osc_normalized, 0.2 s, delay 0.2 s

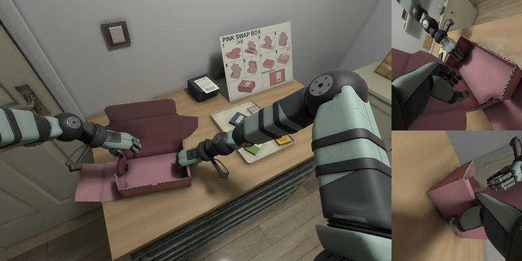R 492 -74 23, 30 7 -95, 8 99 10, 4, tips 11 27 104, 15 43 105, 4 44 102, -10 47 101. L 523 107 118, 19 -1 -98, 4 100 0, 28, tips 13 -19 105, 18 -59 105, 3 -60 105, -10 -60 102. Base. Head -14 49. Camera 131 -18 636, 64 -16 -75, -25 -97 0

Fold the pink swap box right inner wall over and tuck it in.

[0.000, 0.000, 0.000, 0.000, 0.000, 0.000, 1.00, 0.000, 0.000, 0.000, 0.000, 0.000, 0.000, 0.000, 0.000, 0.000, 0.000, 0.000, 0.000, -0.002, -0.293, -0.022, 0.006, 0.047, 0.003, 0.31, 0.000, 0.000, 0.000, 0.000, 0.000, 0.000, 0.000, 0.000, 0.000, 0.000, 0.000, 0.000, 0.000, 0.000, 0.000, 0.000, 0.000]
